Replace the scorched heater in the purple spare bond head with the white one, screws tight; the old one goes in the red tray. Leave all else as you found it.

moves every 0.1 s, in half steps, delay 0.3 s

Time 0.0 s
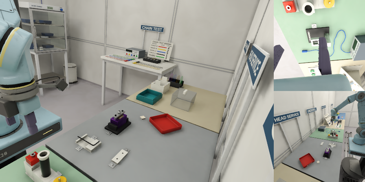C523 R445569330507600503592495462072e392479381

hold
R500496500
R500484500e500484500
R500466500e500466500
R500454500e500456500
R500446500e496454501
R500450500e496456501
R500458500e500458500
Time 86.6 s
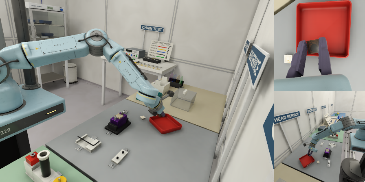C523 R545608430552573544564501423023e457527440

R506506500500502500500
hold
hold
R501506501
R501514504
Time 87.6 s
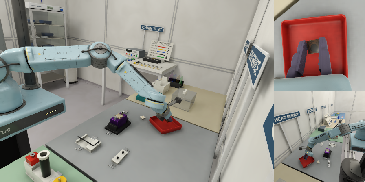C523 R557617432555573540558501419023e461541437

R500514500
hold
hold
hold
R500500500500500500510
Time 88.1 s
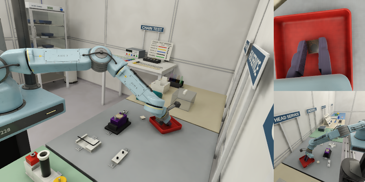C523 R557623433555573540558501419023e462545437

R500500500500500500509
hold
hold
R500496500
R500488500
R500474500
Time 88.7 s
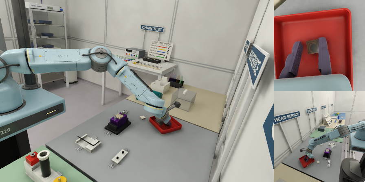C523 R557623433555573540558501419032e462545436

R497462500
R481456503499502501500
R453454508497504503500
R424458515497508503503
R401468520497510506500e442430572
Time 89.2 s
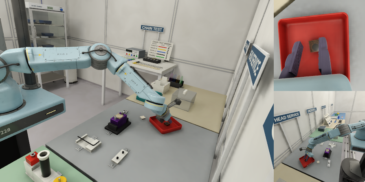C523 R557619433555573540558501419032e462541437

R389492523495510507500
R389520523495510507500
R406536518495508507500
R433534513497506506500
R463524507
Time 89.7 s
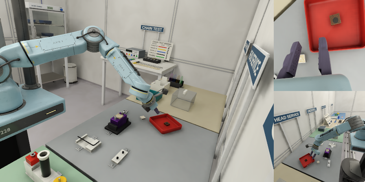C523 R536609437555576534553501415035e449524452

R484512504
hold
hold
hold
R504508504500500500497
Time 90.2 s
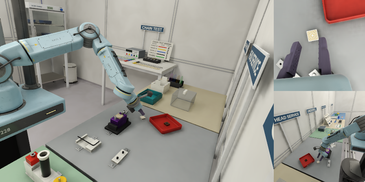C523 R520615440554579530549500413035e442522461

R508518509
R511526512500498500500
R512528510
R512524510
R512520508e506524503
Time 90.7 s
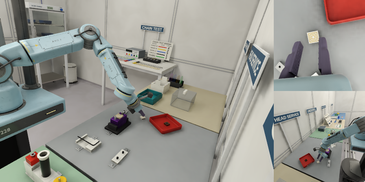C523 R521618441553579530549501413032e443524461

R510512505e503518503
R506508503
hold
R500502500
R500502500500500500468
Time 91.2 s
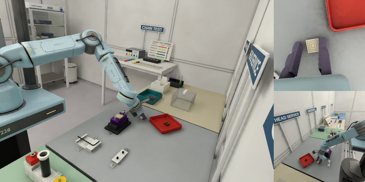C523 R524623443553579531550500413032e444530461

hold
hold
hold
hold
hold
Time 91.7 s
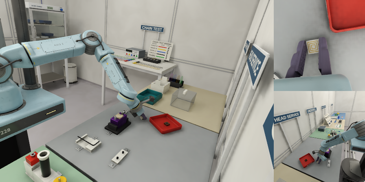C523 R524624443553579531550500413023e445531461

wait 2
R500492500
R499484499500498500500
R489468491500494500500
R474452480500488500500
R451432467500476500500
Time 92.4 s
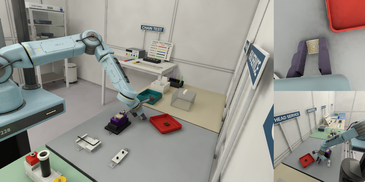C523 R524624443553579531550500413023e444530461

R430422453500468500500
R416430441501462501500
R415448440500460503500e503444453
R418474443499460501500e510468461
R423494448500462500500e517486463
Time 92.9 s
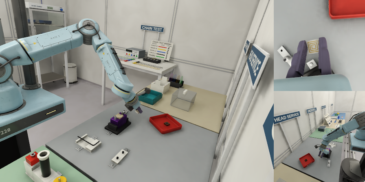C523 R514609436548578539563500422023e442516457

R446510462501474501500
R468516477501484501500
R485516492
R494514497
hold
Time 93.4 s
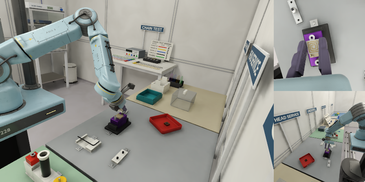C523 R495602423534578552584500445023e445507446

R500504500
hold
hold
R501502501
R501504501
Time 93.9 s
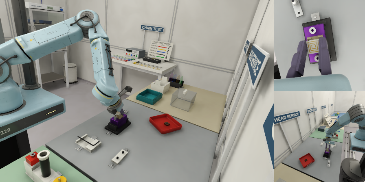C523 R492605421531578554586501449023e447509445

R501508501
R501510501
R501510501
R500510500
R500510500
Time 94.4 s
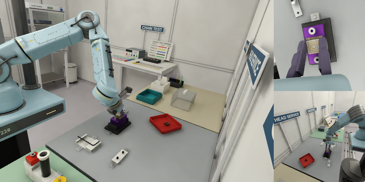C523 R493606421531578554586501449023e447510445

R500506500
hold
R500502500
hold
hold
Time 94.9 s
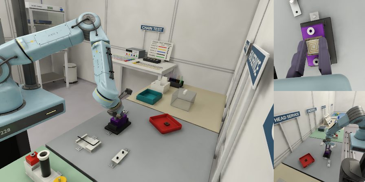C523 R493608422531578554586501449023e448511445

R500502500500500500510
R500502500500500500507
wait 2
R500496497
R497488494
R495478491
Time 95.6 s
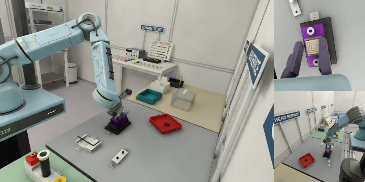C523 R493608422531578554586501449030e448512445

R492470488
R493468501500510500500
R495470527501526499500
R496482561503542497500e442476561
R496500585504556496500e425490587
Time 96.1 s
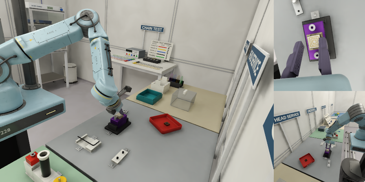C523 R492603420532578554586501448030e447508444

R496528596503562494500
R494556595503564494500
R494566579503554494500
R495556556502538496500
R497536530500522497500
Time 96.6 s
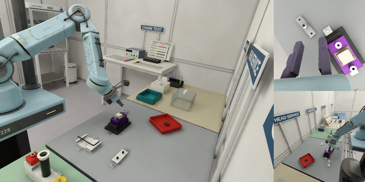C523 R491604439555576536554501416030e431504461

R498516513
hold
hold
hold
R507508502500500500496
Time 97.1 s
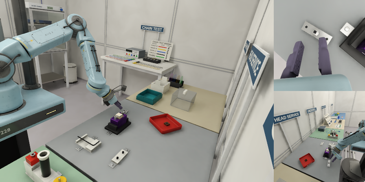C523 R489614449564574521531500405030e420514476

R515516505
R522524507
R524526508
R522522507
R517518506
R511512503
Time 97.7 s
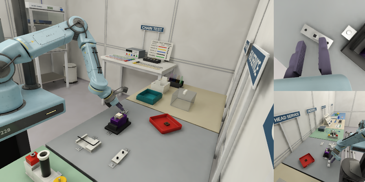C523 R492617450564574521531500405026e422518477

R507508502
hold
R501502501
R501500501500500500474
hold
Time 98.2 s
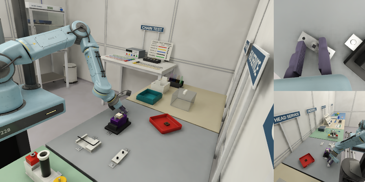C523 R496622451564574521531500405026e425522477

hold
hold
hold
hold
hold
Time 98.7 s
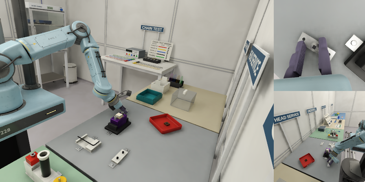C523 R497622451564574521531500405023e425522477

hold
hold
hold
R500494500
R499484499
R495460488500502500500
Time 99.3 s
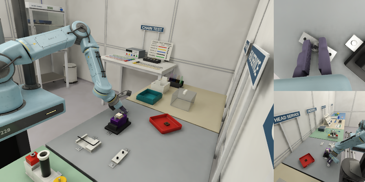C523 R497622451564574521531500405015e425522477

R491434476500504500500
R485404454500506500500
R479390438500508500500
R474408427500510500500e479414457
R474442424500512500500e492448467
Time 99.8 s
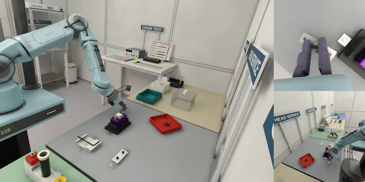C523 R495611448564574520530500405015e423514474

R475488425500512500500e515488478
R476522430500512500500
R482534448500508500500
R489528467500506500500
R495516483
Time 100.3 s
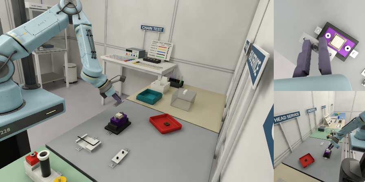C523 R488596428566574514520500402015e421496464

hold
hold
hold
R504500499
R509502495
R516504491
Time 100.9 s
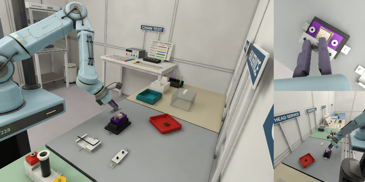C523 R486601422566574512517500401015e427502463

R523506490500498500500
R522506491
R513506494
R506508497
R501510499
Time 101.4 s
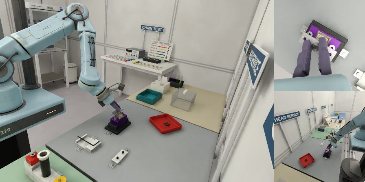C523 R490602421566574512517500402015e430503462

R500508500
R500504500
R500502500
hold
hold
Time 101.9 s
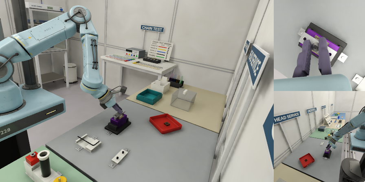C523 R492604420566574512518500402015e432505461

R500500500500500500510
hold
hold
hold
R499498499
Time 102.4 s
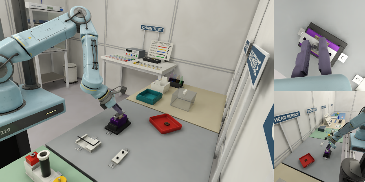C523 R492604420566574512518500402017e432506461

R494490497
R487480495
R482472495500502500500
R485472489500514503500
R493480477500536508500
R501490469499552511495e471484513
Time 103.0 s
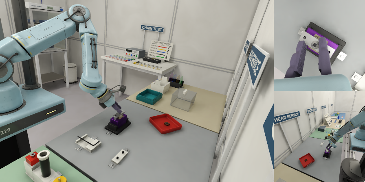C523 R490602419566574512518500402025e431503461

R506496468501562513500e478484506
R506496465502566514500e491472481
R504498463505568514500e508458452
R504500463506568513500
R504500466506568513500
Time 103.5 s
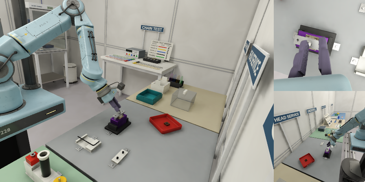C523 R489598413561579490483501401020e425497461

R503500465509572513500
R503502462514582512500
R503506459515590511500
R505510461519596509500
R505514461524600505500
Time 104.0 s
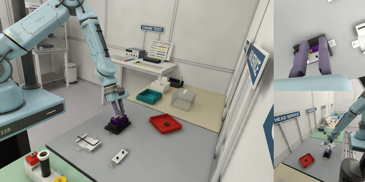C523 R490598405538586465432500427020e431486442

R506520459523602501500
R507526461521604497500e544532444
R510528464520602492500e536530448
R513530461519602488500e532528446
R516534461518604484500e526526449
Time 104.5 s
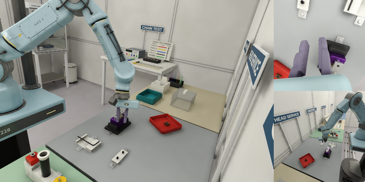C523 R492600394498594466400500506020e444489420

R517536463514602479500
R516538461510600475500
R516536464507590475500
R511530471502566485500
R509524481500544494500
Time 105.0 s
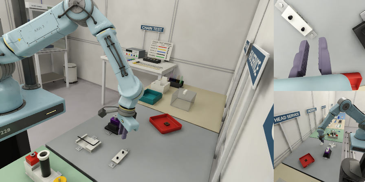C523 R495608384488599493449500586020e452496406

R505516493500520500500
R501510499500506500500
R500504500
hold
hold
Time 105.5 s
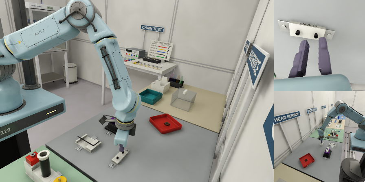C523 R498617376500600500510500599020e456501402

R500502500500498500493
R503508500
R506514497500500500500
R506518497
R504518496
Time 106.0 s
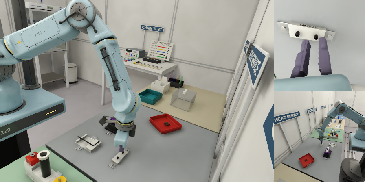C523 R498618376500600500510500599013e456501401

R502514496
R500510497
hold
R500502500
R500500500500500500487
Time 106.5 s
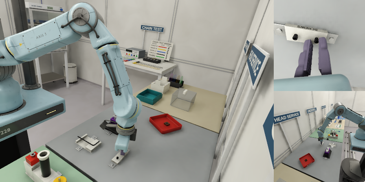C523 R500622376500600500510500599013e458505400

hold
hold
hold
hold
hold
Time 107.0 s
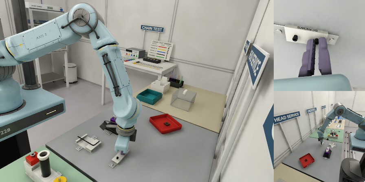C523 R500622376500600500510500599008e458505400

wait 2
R500494500
R500484503500498500500
R498472507500490500500
R498464515500476500500e483472511
R496454531500448500500e475460512
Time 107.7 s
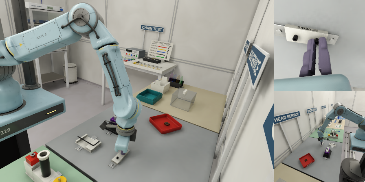C523 R500622376500600500510500599007e458505400

R494446546500422500500e469450507
R492438559500404500500e462444505
R490440563500396500500
R491446565500394500500
R491452565501394501500
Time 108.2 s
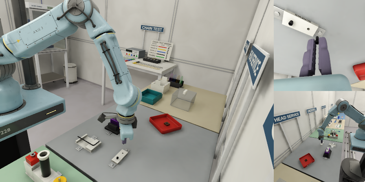C523 R499613380500600500482500598007e452496402

R491462565499394501500
R491470565500394500500
R491480565500392500500e487486501
R492490562500394500500e493492504
R490500566500394500500
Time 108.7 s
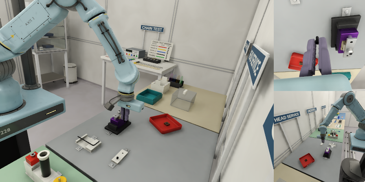C523 R496598398500600500408500540007e443484402

R491506565501394501500
R493510561501398501500
R492512556500406500500
R492514542500432500500
R496516525500458500500
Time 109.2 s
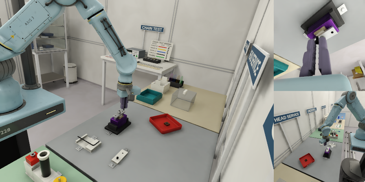C523 R494595417500600500423500436007e442482402

R499516511500480500500
R500512503
R500506500
hold
hold
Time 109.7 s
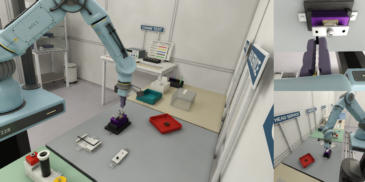C523 R492598426500600500468500405007e445486402

R499504501
R499508501
R499512501
R500514500
R500514500
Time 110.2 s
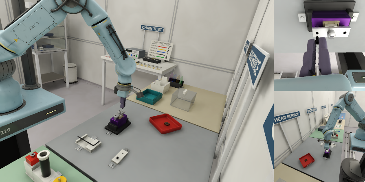C523 R492600427500600500469500405007e445486402

R501512501
R500508500
R500506500
R500508500
R500510500
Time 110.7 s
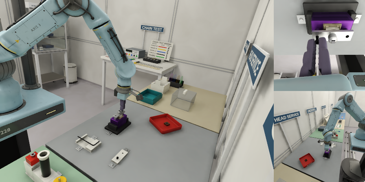C523 R492603427500600500469500405007e447488403

R500508500
hold
R499502499
hold
hold
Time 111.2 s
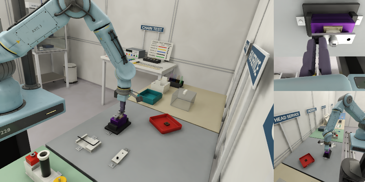C523 R492605427500600500468500405007e448489403

R500502500500524500500
R499504501500550500500e496498525
R499504501500580500500
R497504503500604500500
R497504503500616500500
R497504503500618500500e488500552
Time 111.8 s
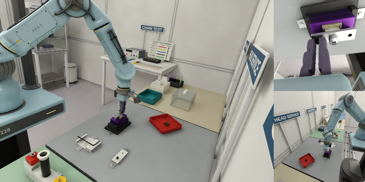C523 R492605427500600500446500416007e447489405

R498504504500616500500
R498504504500618500500
R500504503501618501500
R501504504501618501500e491508552
R501504504500616500500
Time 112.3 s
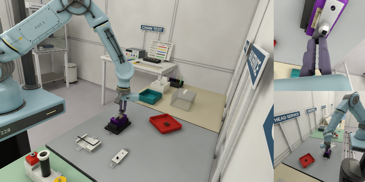C523 R492605428500600500400500505007e444488417

R503504503500616500500
R503504503500618500500
R504504502501616501500
R504504502501618501500e490522555
R503504500500618500500
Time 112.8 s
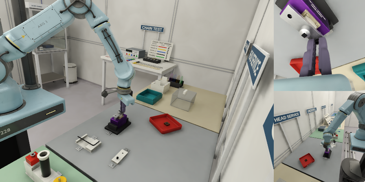C523 R492605428500600500457500590007e442490430

R503504500500618500500
R504504499501616501500
R503504497501618501500e490536555
R503504497500618500500
R503504497500616500500
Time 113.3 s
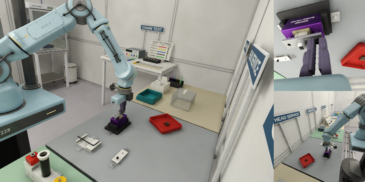C523 R493605428500600500560500580007e439495443

R502504496501616499500
R500504497501616499500
R500504497500616500500e489548548
R500504497500616500500
R497502497499616499500
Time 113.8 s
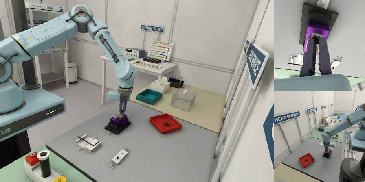C523 R493606427500600500599500485007e436505456

R499502499499596499500
R499502499500572500500
R500500500501540499500
R501496499
R501496499500504500500
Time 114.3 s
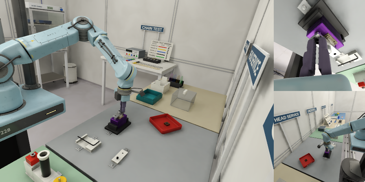C523 R493606426500600500543500410007e433516467

hold
hold
R501496499499500499510
R501496499499500499506
hold
